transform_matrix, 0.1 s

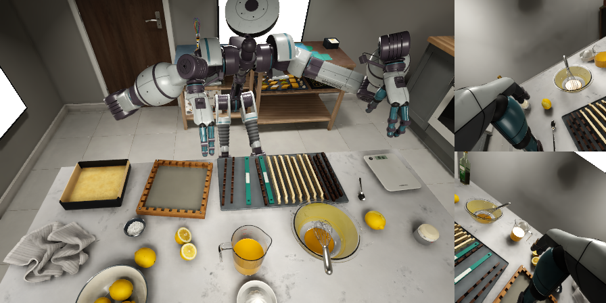R 636 -278 294, 0 0 -100, 100 0 0, 119, tips 21 -14 152, 30 130 154, 6 130 155. L 718 353 353, 0 0 -100, -100 0 0, 119, tips 22 14 152, 30 -130 154, 6 -130 154. Base. Camera 1349 -334 913, -71 13 -70, 18 98 0
right matrix: 0.001 1.000 -0.001 0.636 1.000 -0.001 0.001 -0.278 0.001 -0.001 -1.000 0.294; gripper: 0.119; thumb: 0.021 -0.014 0.152; index: 0.030 0.130 0.154; middle: 0.006 0.130 0.155
left matrix: -0.001 -1.000 0.000 0.718 -1.000 0.001 0.001 0.353 -0.001 0.000 -1.000 0.353; gripper: 0.119; thumb: 0.022 0.014 0.152; index: 0.030 -0.130 0.154; middle: 0.006 -0.130 0.154
base: 0.000 0.000 0.000

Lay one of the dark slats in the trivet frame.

right matrix: 0.001 1.000 0.000 0.636 1.000 -0.001 0.001 -0.278 0.001 0.000 -1.000 0.295
left matrix: -0.001 -1.000 0.001 0.718 -1.000 0.001 0.001 0.353 -0.001 -0.001 -1.000 0.354
base: -0.016 -0.030 -0.026
